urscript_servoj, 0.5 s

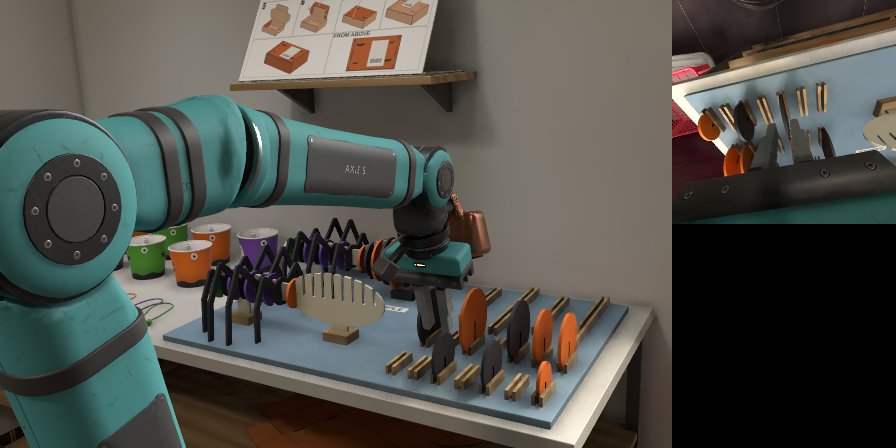R joints 0 -19 121 1 62 -2, 517 3 107, 26 1 -97, -3 100 0, 18. Camera -346 -433 475, 80 56 -22, 56 -83 -6
servoj([-0.0022, -0.3289, 2.1165, 0.0090, 1.0883, -0.0332])
rq_move(214)

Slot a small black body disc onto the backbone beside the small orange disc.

servoj([-0.0047, -0.3176, 2.1772, 0.0087, 1.0163, -0.0311])
